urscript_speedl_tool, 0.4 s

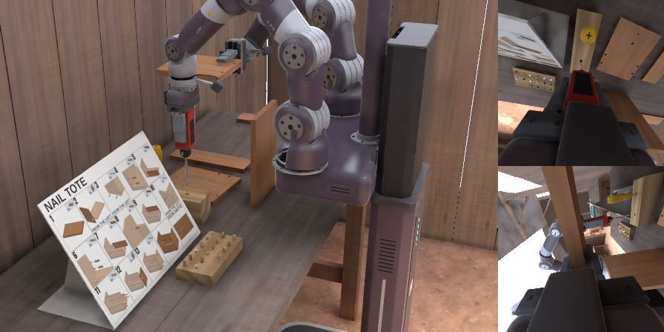R -76 568 1913, -37 1 -93, 1 100 1, 20. L -163 661 1618, 0 100 0, 33 0 95, 46. Base. Camera 1663, 0 42 91, 100 0 0

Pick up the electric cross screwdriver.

speedl(in_tool([0.000, 0.000, 0.000, 0.00, 0.00, 0.00]), a=5) # right
rq_move(255) # right
speedl(in_tool([0.000, 0.002, -0.013, 0.00, 0.00, 0.00]), a=5) # left
rq_move(157) # left
set_base([0.000, 0.000, 0.000])
